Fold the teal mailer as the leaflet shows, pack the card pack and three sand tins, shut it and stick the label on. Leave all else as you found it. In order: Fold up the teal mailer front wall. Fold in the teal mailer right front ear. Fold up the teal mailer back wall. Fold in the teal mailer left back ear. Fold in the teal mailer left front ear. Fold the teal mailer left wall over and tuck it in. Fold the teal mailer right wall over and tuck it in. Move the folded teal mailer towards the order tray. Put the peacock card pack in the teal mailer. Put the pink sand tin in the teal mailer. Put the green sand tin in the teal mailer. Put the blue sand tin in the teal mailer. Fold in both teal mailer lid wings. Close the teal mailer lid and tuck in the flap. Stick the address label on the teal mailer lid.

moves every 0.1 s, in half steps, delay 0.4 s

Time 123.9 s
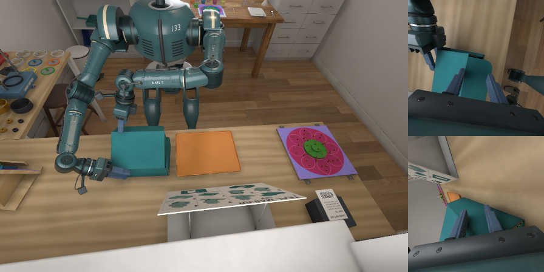C554 R431681330584555504446584494035e379636401 L424656372474595485495514599046e511601394

L499516486469500498500
L501514487463500499500
L501514487462500497500
L501514487462500497500
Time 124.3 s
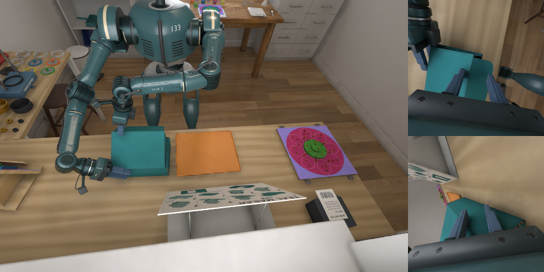C554 R432681330584555505446584495035e378637401 L425658369475597494494504600047e510602394

L501512490463500499500
L500506494477500501500
L500504497
L500502497
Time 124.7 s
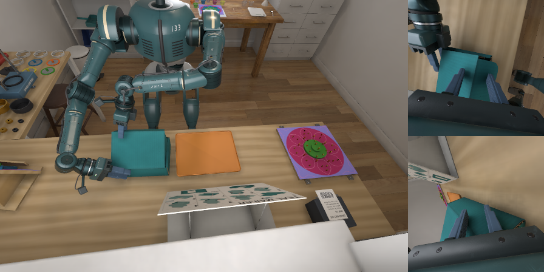C554 R432681330584555505446584495035e379636401 L425661366476592469495531595047e511600394

hold
L501502496e497494500
L507506487
L512512481499498499500
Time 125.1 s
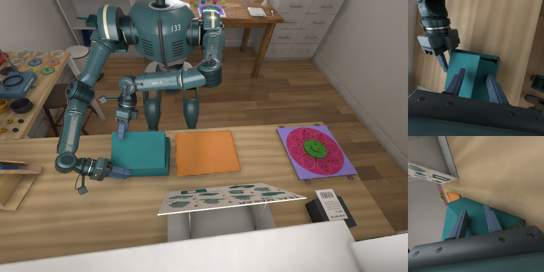C554 R432681330584555505446584495035e379636401 L425662365476587457495543590047e511600394

L512520481
L507526490
L503530497
L501530501
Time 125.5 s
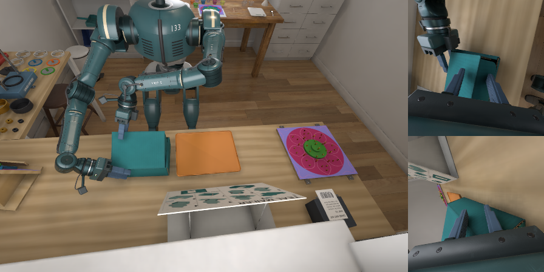C554 R432681330584555504446584495035e379636401 L425662364476587457495543590047e512599394

L502534507
L500534511
L500524506
hold
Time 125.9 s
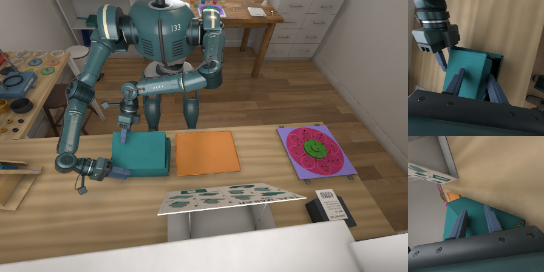C554 R432681330584555504446584495035e379636401 L426667363476587456494544590048e512602394

hold
hold
R501500499501500499495 L500504503508500500522
R497500497 L500504506514500502500
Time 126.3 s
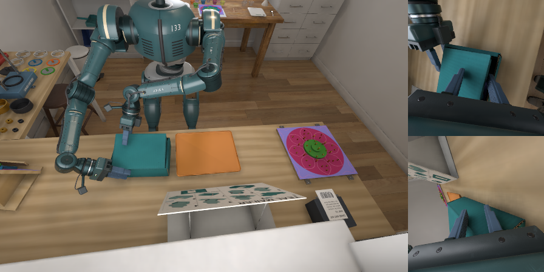C554 R432681330584555504446584495035e379636401 L426671364477586456494544589048e511605395

R485496489500500500500 L500504508517500502500
R468490481497502503500 L500502506516500501500
R447474484493504510500 L499510507
R430458493488508516500 L499520507
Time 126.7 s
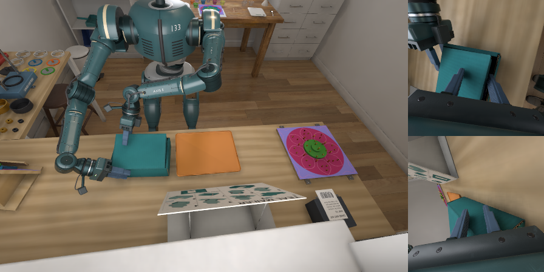C554 R431681330584554505446584495030e379636400 L426672365476588460494540591058e512605395

R425450499485510519500 L499528507
R429450503485510519500 L500528506
R448460504487506518500 L499528504e496508502
R466472504489500512500 L500528503
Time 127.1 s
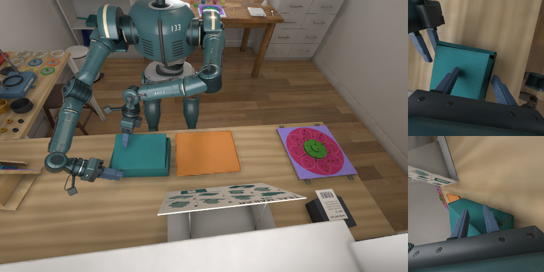C554 R421676327580560500441580493030e373633401 L427673366476591465494534594070e512607395

R482482502489494509500 L500524503
R486484503489490509500 L500522503
R493486507488484510500 L500500503
R496488507485478511500 L500474506
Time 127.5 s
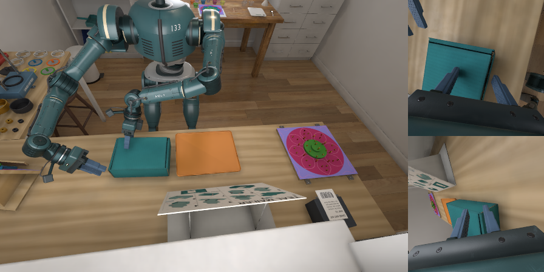C554 R410667328572568490431571488030e360630408 L427679367476591465494534594070e511609395

R503490508482472511500 L506450500
R508488512481468512500e498484493 L515440492499500499500
R513490512478462512500 L540458477490498496500
R516494512478456512500 L569480460484494494500
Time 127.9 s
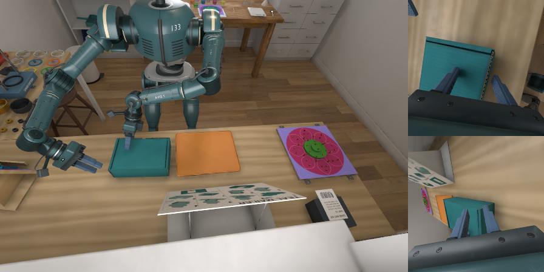C554 R408664329568573491428564474030e358628408 L427678367476591465494534594070e511608395

R519496512478456512500 L590496447480492492500e559476500
R519496512478458512500 L594498442480492492500e562478503
R516496512481462512500 L594496442478492491500
R517496511482464511500 L595496444477492492500
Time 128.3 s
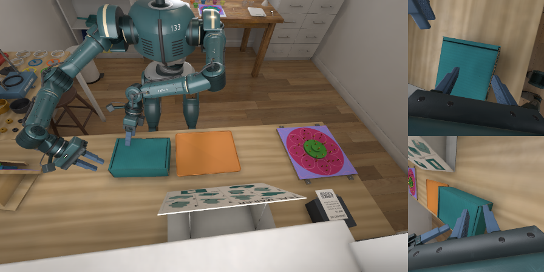C554 R410662331563578496434551446030e359626406 L435669363479589459493540591070e519603394

R517498508483466509500 L597496442477492492500
R516498509485466508500 L597496442478492491500
R514498508485468508500e507488493 L595496444478492491500e552494515
R514498508483468509500 L594498445477492492500e550494516
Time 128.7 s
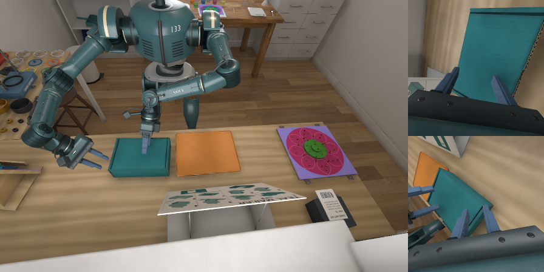C554 R414662334556583501449536422030e361625404 L455668351487582445491554583070e532599396

R514498508483468509500 L594496445477492492500
R516498509485468511500 L595496444478492491500
R513498507486472509500 L597494442478492491500
R512498505489478506500 L597496445477492492500
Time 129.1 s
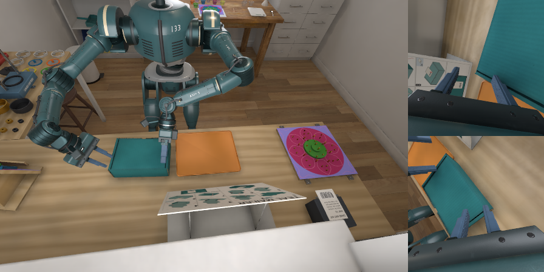C554 R417661336550587504467523408030e362623403 L475668339495573432490568573070e543598399

R506500503494486503500e503498500 L596496447477492492500e536508520
L594494445477492492500
L595492444477492492500
L596496447480492492500
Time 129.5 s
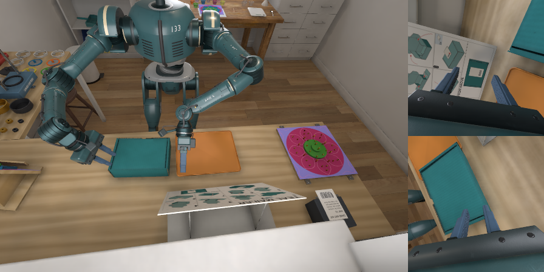C554 R420661337543590504486512402030e364622401 L496667328503561421491579561070e553600403

L566496463486494495500
L531496485
L504500498
L499500501499500499500
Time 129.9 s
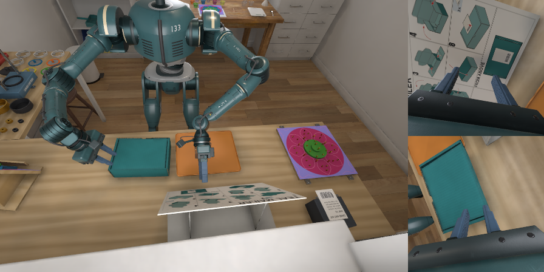C554 R421661337543590505488511401030e364622401 L516666316511547413493588547070e560603407

hold
L500500500
hold
B500501500
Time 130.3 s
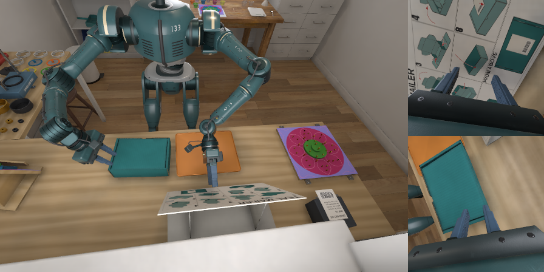C554 R421661337543590505488511401030e364622401 L519665314512544411494590544070e561604408

B500504500
B500507500
B499510500
B499513500
B499516500
B499519500
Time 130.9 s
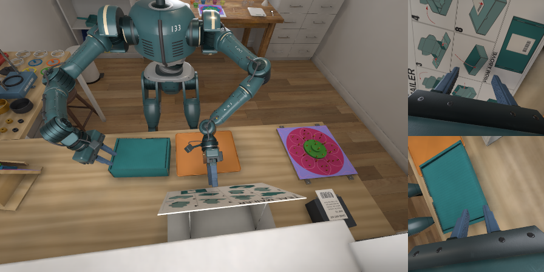C554 R421661337543590505488511401030e365622401 L520665314512544411494590544070e562604408

B499522500
B498525500
B498527500
B498529500
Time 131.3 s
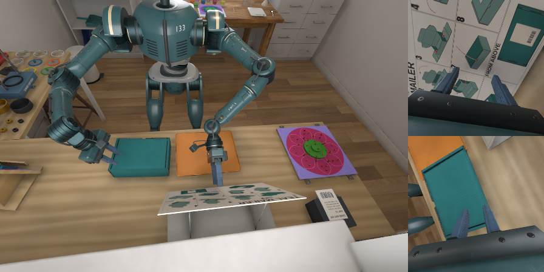C554 R427661338543590505488511401030e372622402 L526665315512544411494590544070e568604409

B498531500
B498534500
B498535501
B498537501
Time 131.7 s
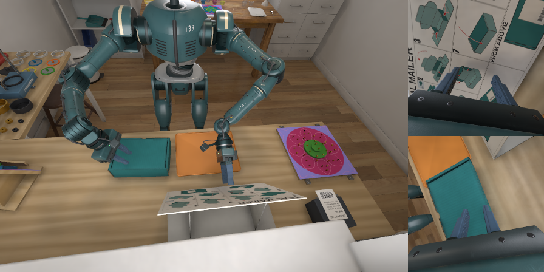C554 R438661339543590505488511401030e383622404 L537665317512544411494590544070e579604410

B498538500
B498539499
B497540500
B497540500
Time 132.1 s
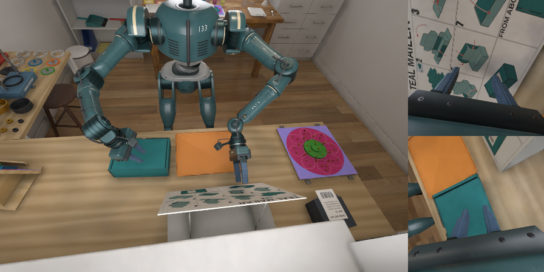C554 R452661341543590505488511401030e398622405 L551665318512544411494590544070e594604412

B498541500
B498541500
B498540500
B497539500
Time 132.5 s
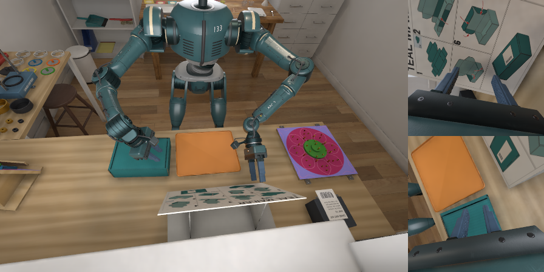C554 R469661343543590505488511401030e414622407 L568665321512544411494590544070e611604414

B497539500
B498539500
B498537500
B498535500
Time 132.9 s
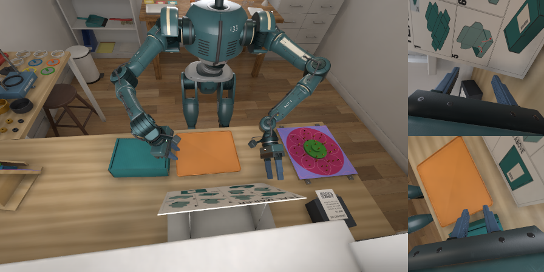C554 R486661345543590505488511401030e431622409 L585665323512544411494590544070e628604416

B498534501
B498532500
B498530500
B498527500
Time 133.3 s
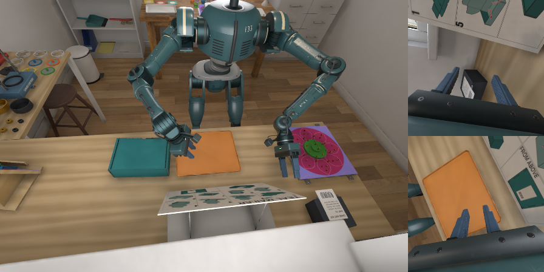C554 R502661347543590505488511401030e447622411 L601666325512544411494590544070e643604418

B498525500
B499522500
B499520500
B499517500
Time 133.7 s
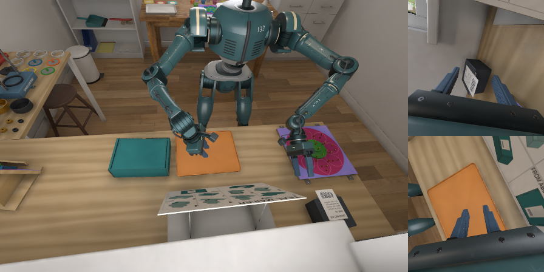C554 R515661349543590505488511401030e460622413 L614665326512544411494590544070e656604420

B499514500
B500510500
B500507500
hold
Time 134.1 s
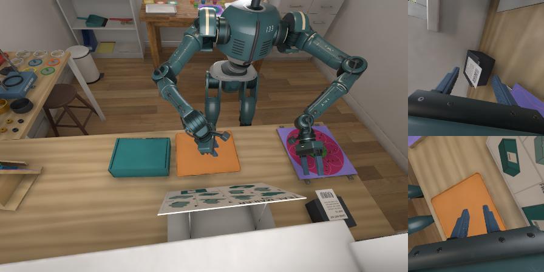C554 R524661350543590505488511401030e468622414 L623666327512544411494590544070e665604421

hold
hold
hold
hold
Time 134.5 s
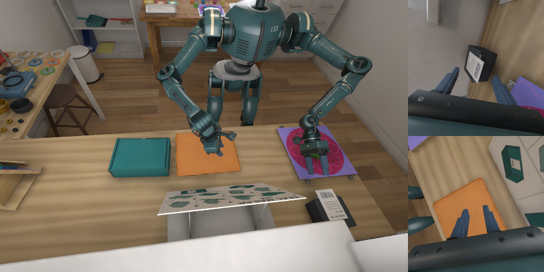C554 R528661350543590505488511401030e471622414 L627666328512544411494590544070e668604421

L508514491500500500460
L516530482
L522538476500502500500
L522538476
